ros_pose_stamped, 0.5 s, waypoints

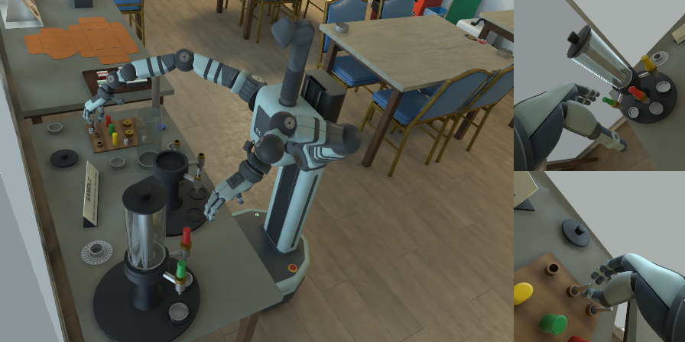R 652 -471 832, 1 1 -100, 100 0 1, 18, tips 12 24 104, 20 55 105, 5 54 106, -8 34 55. L 501 399 1140, 0 -1 -100, -100 -6 0, 81, tips 13 10 103, 18 -89 104, 3 -89 105, -11 -90 102. Base. Camera 892 1029 1939, -45 -60 -66, -87 47 16
right_pose: {position: {x: 0.6524, y: -0.4710, z: 0.8317}, orientation: {x: 0.707, y: 0.708, z: 0.005, w: 0.001}}
right_gripper: {position: 0.0176}
right_thumb: {thumb_x: 0.0123, thumb_y: 0.0242, thumb_z: 0.1042}
right_index: {index_x: 0.0196, index_y: 0.0547, index_z: 0.1054}
right_middle: {middle_x: 0.0053, middle_y: 0.0543, middle_z: 0.1056}
right_ring: {ring_x: -0.0083, ring_y: 0.0337, ring_z: 0.0550}
left_pose: {position: {x: 0.5012, y: 0.3991, z: 1.1400}, orientation: {x: 0.726, y: -0.687, z: 0.001, w: 0.003}}
left_gripper: {position: 0.0806}
left_thumb: {thumb_x: 0.0126, thumb_y: 0.0103, thumb_z: 0.1033}
left_index: {index_x: 0.0178, index_y: -0.0890, index_z: 0.1043}
left_middle: {middle_x: 0.0034, middle_y: -0.0895, middle_z: 0.1053}
left_ring: {ring_x: -0.0106, ring_y: -0.0901, ring_z: 0.1021}
base: {forward: 0.0000, left: 0.0000, turn_left: 0.000}

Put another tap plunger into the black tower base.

right_pose: {position: {x: 0.6524, y: -0.4710, z: 0.8137}, orientation: {x: 0.705, y: 0.709, z: 0.005, w: 0.000}}
right_gripper: {position: 0.0160}
right_thumb: {thumb_x: 0.0130, thumb_y: 0.0251, thumb_z: 0.1041}
right_index: {index_x: 0.0196, index_y: 0.0527, index_z: 0.1054}
right_middle: {middle_x: 0.0053, middle_y: 0.0523, middle_z: 0.1056}
right_ring: {ring_x: -0.0083, ring_y: 0.0337, ring_z: 0.0551}
left_pose: {position: {x: 0.5014, y: 0.3992, z: 1.1399}, orientation: {x: 0.725, y: -0.689, z: 0.002, w: 0.002}}
base: {forward: -0.0003, left: -0.0002, turn_left: 0.000}
